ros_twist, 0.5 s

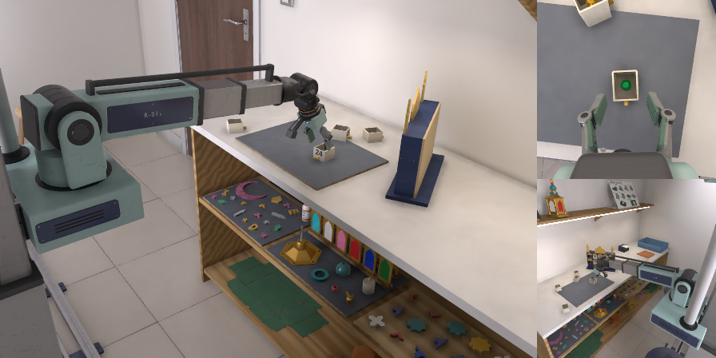R 828 50 74, 42 6 -91, 15 -99 0, 64. Base. Camera -218 -1088 801, 52 70 -49, 81 -59 1

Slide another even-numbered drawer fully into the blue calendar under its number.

twist: {linear: {x: -0.002, y: 0.000, z: -0.021}, angular: {x: 0.00, y: 0.00, z: 0.00}}
gripper: {position: 0.064}
cmd_vel: {linear: {x: 0.000, y: 0.000}, angular: {z: 0.000}}
